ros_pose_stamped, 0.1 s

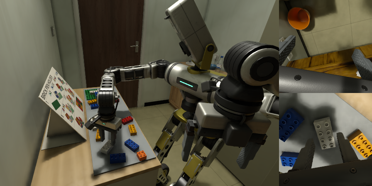R 475 -83 855, 0 0 -100, 53 -85 0, 43. L 400 300 1075, 0 0 -100, -75 66 0, 110. Base. Camera 677 380 1331, -55 -71 -43, -81 59 6
right_pose: {position: {x: 0.4749, y: -0.0828, z: 0.8548}, orientation: {x: -0.962, y: -0.274, z: 0.001, w: 0.000}}
right_gripper: {position: 0.0433}
left_pose: {position: {x: 0.3996, y: 0.2996, z: 1.0754}, orientation: {x: 0.409, y: -0.912, z: -0.001, w: 0.002}}
left_gripper: {position: 0.1100}
base: {forward: 0.0000, left: 0.0000, turn_left: 0.000}

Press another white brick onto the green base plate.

right_pose: {position: {x: 0.4748, y: -0.0830, z: 0.8499}, orientation: {x: -0.962, y: -0.275, z: 0.000, w: 0.000}}
left_pose: {position: {x: 0.3995, y: 0.2995, z: 1.0753}, orientation: {x: 0.409, y: -0.912, z: -0.001, w: 0.002}}
